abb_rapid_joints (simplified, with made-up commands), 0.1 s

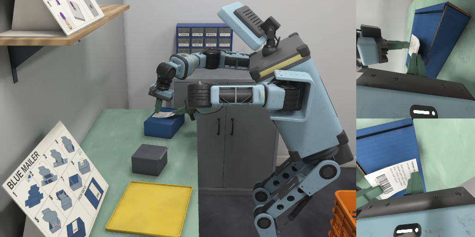R joints 123 4 -96 62 84 -82 -23, 640 -12 96, 24 -4 -97, 96 -14 24, 0. L joints 121 16 -114 119 12 -86 22, 546 2 94, 92 -16 -37, -36 6 -93, 0. Torso joints 385. Base. Camera 246 1690 751, 16 -91 -37, -99 -17 0
T_ROB_R: MoveAbsJ [123.4,4.1,-96.5,62.3,83.9,-81.8,-22.7], v10, fine, tool0;
T_ROB_R: g_MoveTo 0.0;
T_ROB_L: MoveAbsJ [121.4,15.8,-114.4,118.8,12.4,-86.0,22.2], v10, fine, tool0;
T_ROB_L: g_MoveTo 0.1;
Set_torso [385.3];
Set_base [0.0,0.0,0.0];

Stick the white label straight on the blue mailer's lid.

T_ROB_R: MoveAbsJ [123.1,4.0,-96.5,62.1,83.6,-81.5,-22.7], v20, fine, tool0;
T_ROB_L: MoveAbsJ [121.4,15.7,-114.4,118.6,12.5,-85.9,22.1], v10, fine, tool0;
Set_base [0.1,0.0,0.0];
